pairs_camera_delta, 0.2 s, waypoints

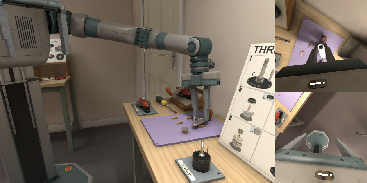R -271 -111 464, 3 97 26, -65 22 -73, 128. L 241 94 625, 7 99 9, 74 1 -67, 29. Base. Camera 289, -4 -97 -26

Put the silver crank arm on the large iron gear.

R: position x=+0 y=+0 z=+0 rotation rx=+0.0 ry=+0.0 rz=-0.1 | L: position x=-15 y=-48 z=+0 rotation rx=+0.9 ry=+2.0 rz=+0.1 grip=-10 | base forward=+0 left=+0 turn_left=+0.0
